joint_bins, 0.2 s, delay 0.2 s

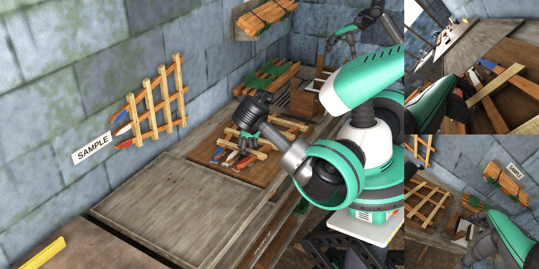R joints 100 88 -32 112 97 -110 24, 358 -399 345, 0 0 -100, 100 0 0, 96, tips 15 -12 123, 21 106 124, 4 106 125, -13 107 122, -28 104 102. L joints 122 0 -119 77 110 -106 162, 489 27 47, -3 0 -100, 11 -99 -1, 23, tips 15 -28 124, 24 -67 126, 6 -67 125, -10 -43 56, -22 -42 51. Torso joints 195. Base. Camera -322 1020 959, 62 -57 -54, -71 -70 -6

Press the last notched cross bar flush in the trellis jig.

128 128 128 128 128 128 128 255 128 128 128 128 128 128 128 128 128 128 128 128 128 128 128 142 138 134 137 134 118 125 181 128 137 128 127 119 128 128 119 128 128 128 130 128 129 130 128 128 128 128
